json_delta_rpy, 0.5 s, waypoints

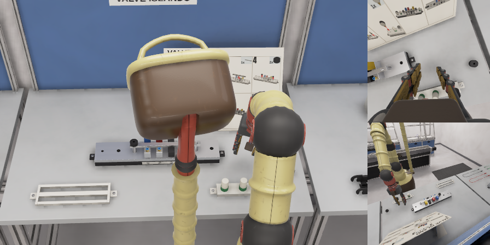R 500 -71 96, 27 3 -96, -33 -94 -13, 46. Base. Camera -616 262 1386, 69 -8 -72, -10 -99 1

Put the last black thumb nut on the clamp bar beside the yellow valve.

{"arm": {"position": {"x": -30.8, "y": -136.7, "z": -17.4}, "rotation": {"roll": -3.5, "pitch": 12.5, "yaw": 30.8}}, "base": {"forward": 0.1, "left": 0.1, "turn_left": 0.0}}
